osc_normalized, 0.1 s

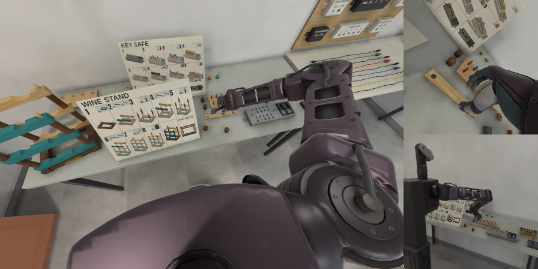R 522 -225 62, -1 -13 -99, 100 -2 0, 38, tips 13 14 105, 20 64 105, 5 64 105, -8 34 55, -18 32 50. Base. Camera 113 -18 642, 44 -10 -89, -23 -97 0

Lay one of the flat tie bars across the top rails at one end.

[0.000, 0.001, -0.016, 0.000, 0.000, 0.000, 0.05, 0.000, 0.000, 0.000, 0.000, 0.000, 0.000, 0.000, 0.000, 0.000, 0.000, 0.000, 0.000, 0.000, 0.000, 0.000, 0.000, 0.000, 0.000]
